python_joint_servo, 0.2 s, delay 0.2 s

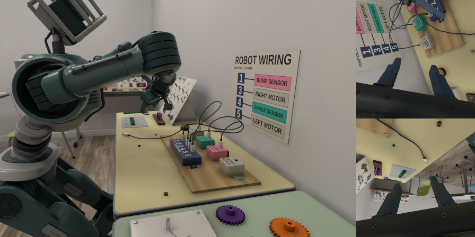R joints 110 29 -107 113 -42 37 -68, 341 69 173, -22 72 -66, -83 -49 -26, 56. L joints 128 77 -96 138 -85 61 -69, 392 185 286, 62 -44 -65, -42 52 -74, 56. Torso joints 262. Base. Camera 221 -890 359, 25 94 -24, 97 -25 1
right.servo_j([1.917, 0.514, -1.876, 1.978, -0.731, 0.644, -1.195])
right.gripper.move(0.056)
left.servo_j([2.239, 1.349, -1.682, 2.404, -1.487, 1.064, -1.204])
left.gripper.move(0.056)
torso.move(0.262)
base.move(0.000, 0.000, 0.000)

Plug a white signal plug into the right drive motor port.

right.servo_j([1.787, 0.198, -1.882, 1.771, -0.677, 0.666, -1.185])
left.servo_j([2.218, 1.591, -1.621, 2.167, -1.137, 1.186, -1.513])
torso.move(0.260)
